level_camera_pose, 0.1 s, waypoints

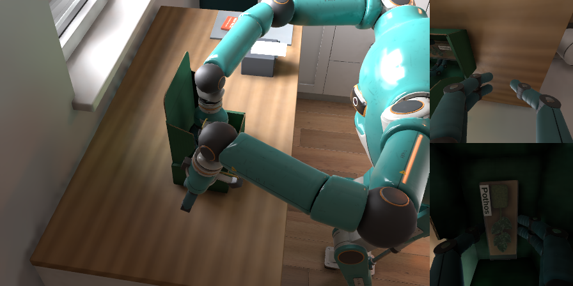R -20 913 896, 0 100 0, -97 0 23, 53, tips 0 -36 145, 12 35 147, -12 35 147. L -65 799 643, -28 93 25, -28 17 -94, 29, tips 0 24 145, 12 -22 146, -12 -23 146. Base. Camera 951, -1 71 71, 100 1 0
R495728474500600500403500523053t500500500i500500500m500500500 L484700411472593525472517406029t500500500i500500500m500500500 B500500500

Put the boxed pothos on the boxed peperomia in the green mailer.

R495727475500600500403500523039t500502500i500498500m500498500 L484700411472593525472517406030 B500499500
